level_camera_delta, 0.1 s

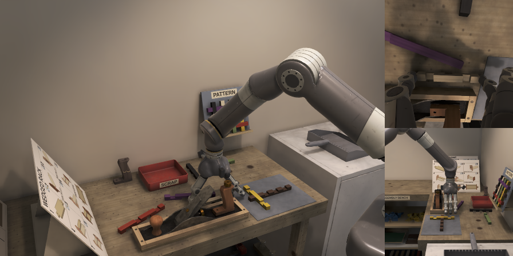R 85 769 1098, 1 100 1, 90 -1 44, 143, tips 0 -86 177, 30 121 160, 0 81 179, -30 111 168. Base. Camera 793, 0 41 91, 100 -1 0

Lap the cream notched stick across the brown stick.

R501495501500499500485t500528505i500505495m500459503r500505496 B500500500
